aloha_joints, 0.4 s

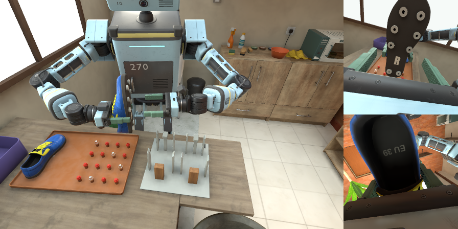R joints 68 51 -69 104 159 -42 88, 441 -74 293, 0 100 -1, -100 0 0, 80. L joints 67 41 -62 107 141 -35 -73, 439 6 327, 0 -100 -1, -100 0 0, 106. Torso joints 495. Base. Camera 1061 60 768, -78 6 -62, 6 100 1
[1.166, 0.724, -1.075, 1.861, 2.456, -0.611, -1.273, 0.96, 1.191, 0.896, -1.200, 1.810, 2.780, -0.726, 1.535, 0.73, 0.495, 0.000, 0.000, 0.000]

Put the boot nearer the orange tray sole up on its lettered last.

[1.210, 0.628, -1.133, 1.825, 2.437, -0.548, -1.282, 0.96, 1.192, 0.896, -1.202, 1.811, 2.779, -0.725, 1.535, 0.64, 0.495, 0.000, 0.000, 0.000]
